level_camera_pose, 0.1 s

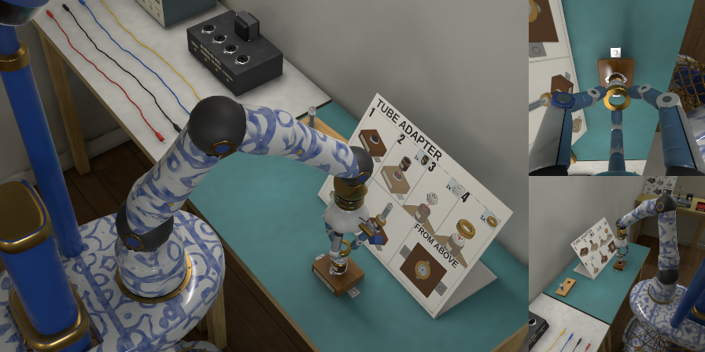R 170 1305 961, -1 100 -1, -100 -1 -9, 35, tips 0 -25 146, 22 13 146, -22 13 146. Base. Camera 1423, 0 75 66, 100 0 0
R542826490499600499400499491035t500500500i500500500m500500500 B500500500

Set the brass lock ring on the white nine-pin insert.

R542827490499600500401499487020t500511496i486491493m514492493
